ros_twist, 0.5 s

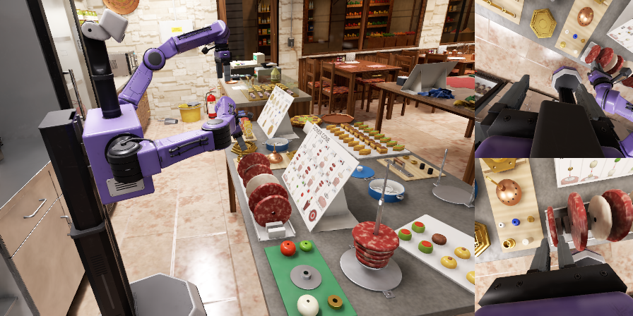R 568 92 170, 33 -9 -94, -25 -97 0, 19. L 577 318 457, 0 0 -100, 0 -100 0, 94. Base. Camera 85 -1065 693, 33 85 -42, 92 -39 -6

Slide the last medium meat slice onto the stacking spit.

right_twist: {linear: {x: 0.033, y: -0.008, z: -0.092}, angular: {x: 0.00, y: 0.00, z: 0.00}}
right_gripper: {position: 0.019}
left_twist: {linear: {x: 0.000, y: 0.000, z: 0.000}, angular: {x: 0.00, y: 0.00, z: 0.00}}
left_gripper: {position: 0.094}
cmd_vel: {linear: {x: 0.000, y: 0.000}, angular: {z: 0.000}}
